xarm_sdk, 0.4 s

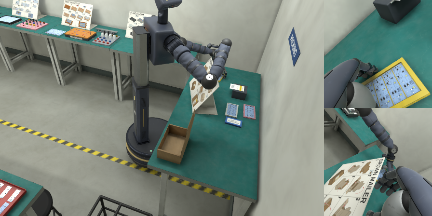R 389 -240 1143, 0 0 -100, 38 93 0, 46, tips 15 16 124, 21 77 126, 4 77 125, -13 77 121, -27 79 109. L 659 41 816, -6 -3 -100, -64 77 1, 96, tips 15 12 123, 21 -104 125, 4 -106 126, -13 -107 122, -28 -104 102. Base. Camera -533 -1493 1956, 29 71 -65, 94 -35 5
right.set_servo_cartesian([389.0, -240.1, 1143.5, -179.8, 0.3, 157.8])
right.set_gripper_position(406)
right.move_thumb(14.5, 16.2, 124.4)
right.move_index(21.1, 77.0, 125.5)
right.move_middle(4.0, 77.2, 125.0)
right.move_ring(-12.6, 77.5, 121.3)
right.move_little(-27.4, 79.4, 109.5)
left.set_servo_cartesian([659.3, 41.2, 816.2, 179.2, -3.9, -139.9])
left.set_gripper_position(850)
left.move_thumb(14.9, 12.4, 122.9)
left.move_index(21.1, -104.4, 124.7)
left.move_middle(4.3, -105.6, 125.6)
left.move_ring(-12.8, -106.9, 121.8)
left.move_little(-28.0, -104.1, 102.1)
base.move(0.0, 0.0, 0.0)

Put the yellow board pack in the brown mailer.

right.set_servo_cartesian([388.9, -240.0, 1143.4, -179.9, 0.2, 157.8])
right.set_gripper_position(405)
right.move_thumb(14.6, 15.9, 124.4)
right.move_ring(-12.6, 77.6, 121.3)
right.move_little(-27.4, 79.5, 109.4)
left.set_servo_cartesian([658.4, 41.4, 811.1, 179.1, -3.9, -139.9])
left.set_gripper_position(799)
left.move_thumb(14.8, 1.5, 125.2)
left.move_index(21.1, -99.9, 125.8)
left.move_middle(4.1, -103.3, 125.4)
left.move_ring(-12.8, -103.9, 121.8)
left.move_little(-28.0, -102.2, 103.1)
